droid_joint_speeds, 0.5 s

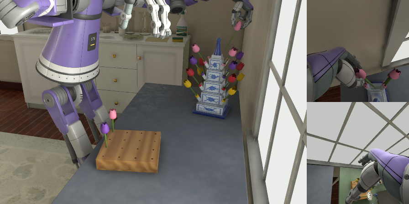R joints 105 64 -53 84 -115 92 -154, 538 -430 526, 0 0 -100, 97 -26 0, 96, tips 15 -12 123, 21 106 124, 4 106 125, -13 107 122. L joints 85 57 -38 77 65 -95 37, 547 404 420, -15 -29 -94, -88 -40 26, 23, tips 15 -26 124, 24 -64 125, 7 -63 126, -10 -40 64. Torso joints 496. Base. Camera 836 -944 622, -43 81 -40, 88 47 1

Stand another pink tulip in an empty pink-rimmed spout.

[0.00, 0.00, 0.00, 0.00, 0.00, 0.00, 0.00, 0.00, 0.000, 0.000, 0.000, 0.000, 0.000, 0.000, 0.000, 0.000, 0.000, 0.000, 0.000, 0.000, 0.04, -0.09, 0.00, -0.58, -0.08, 0.12, -0.29, 0.79, 0.000, 0.000, 0.000, 0.000, 0.000, 0.000, 0.000, 0.000, 0.000, 0.000, 0.000, 0.000, 0.000, 0.000, 0.000, 0.000]
